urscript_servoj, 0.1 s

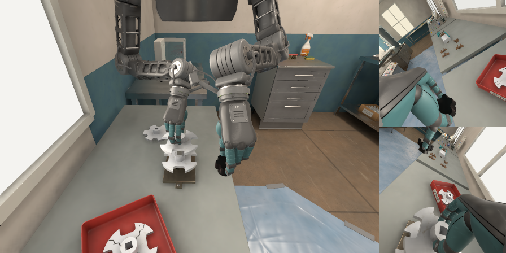R joints -11 14 -33 117 -28 -83 62, 386 -137 1037, 0 0 -100, 89 -45 0, 33, tips 15 22 124, 24 70 125, 6 70 125, -10 43 56. L joints 41 -1 -51 72 5 -72 45, 611 -60 1120, 0 -1 -100, -99 11 0, 19, tips 14 -22 124, 15 -68 125, 7 -45 62, -10 -43 56. Torso joints 645. Base. Camera 873 -196 1407, -82 16 -55, 19 98 0
servoj([-0.1963, 0.2430, -0.5844, 2.0487, -0.4810, -1.4518, 1.0881]) # right
rq_move(168) # right
set_thumb([0.015, 0.022, 0.124]) # right
set_index([0.024, 0.070, 0.125]) # right
set_middle([0.006, 0.070, 0.125]) # right
set_ring([-0.010, 0.043, 0.056]) # right
servoj([0.7106, -0.0101, -0.8938, 1.2552, 0.0941, -1.2543, 0.7858]) # left
rq_move(203) # left
set_thumb([0.014, -0.022, 0.124]) # left
set_index([0.015, -0.068, 0.125]) # left
set_middle([0.007, -0.045, 0.062]) # left
set_ring([-0.010, -0.043, 0.056]) # left
set_torso([0.645])
set_base([0.000, 0.000, 0.0000])

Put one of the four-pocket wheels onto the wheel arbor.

servoj([-0.2005, 0.2465, -0.5854, 2.0429, -0.4815, -1.4403, 1.0919]) # right
rq_move(208) # right
set_thumb([0.017, 0.040, 0.120]) # right
set_index([0.023, 0.060, 0.123]) # right
set_middle([0.006, 0.062, 0.123]) # right
set_ring([-0.010, 0.043, 0.055]) # right
rq_move(242) # left
set_thumb([0.016, -0.043, 0.119]) # left
set_index([0.019, -0.048, 0.119]) # left
set_middle([0.006, -0.045, 0.062]) # left
